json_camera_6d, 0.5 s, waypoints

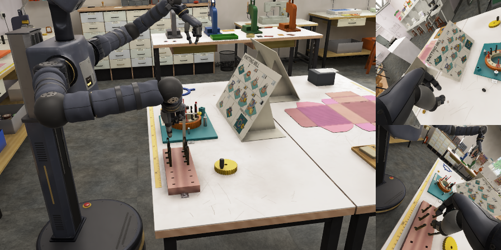R -60 20 1105, 4 87 50, -3 -50 87, 5, tips 15 33 124, 16 62 125, 6 43 75, -10 40 66, -21 39 59. L 27 -420 1674, 4 91 41, -89 -16 43, 5, tips 16 -32 124, 16 -61 125, 6 -44 74, -9 -40 65, -21 -39 59. Base. Camera 629, -3 -91 -41
{"right": {"position": [-0.060, 0.020, 1.105], "rotation": [-0.999, 0.049, -0.004, -0.028, -0.498, 0.867], "gripper": 0.005, "thumb": [0.015, 0.033, 0.124], "index": [0.016, 0.062, 0.125], "middle": [0.006, 0.043, 0.075], "ring": [-0.010, 0.040, 0.066], "little": [-0.021, 0.039, 0.059]}, "left": {"position": [0.027, -0.420, 1.674], "rotation": [-0.456, 0.383, -0.803, -0.889, -0.159, 0.429], "gripper": 0.005, "thumb": [0.016, -0.032, 0.124], "index": [0.016, -0.061, 0.125], "middle": [0.006, -0.044, 0.074], "ring": [-0.009, -0.040, 0.065], "little": [-0.021, -0.039, 0.059]}, "base": [0.000, 0.000, 0.000]}

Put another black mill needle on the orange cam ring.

{"right": {"position": [-0.060, 0.076, 1.117], "rotation": [-0.999, 0.049, -0.010, -0.033, -0.491, 0.870], "gripper": 0.001, "thumb": [0.014, 0.037, 0.124], "index": [0.016, 0.058, 0.125], "middle": [0.006, 0.043, 0.075], "ring": [-0.010, 0.040, 0.065], "little": [-0.021, 0.039, 0.060]}, "left": {"position": [0.027, -0.420, 1.674], "rotation": [-0.456, 0.382, -0.804, -0.889, -0.159, 0.429], "gripper": 0.005, "thumb": [0.016, -0.032, 0.124], "index": [0.016, -0.061, 0.125], "middle": [0.006, -0.044, 0.074], "ring": [-0.009, -0.040, 0.065], "little": [-0.021, -0.039, 0.059]}, "base": [0.000, 0.000, 0.000]}
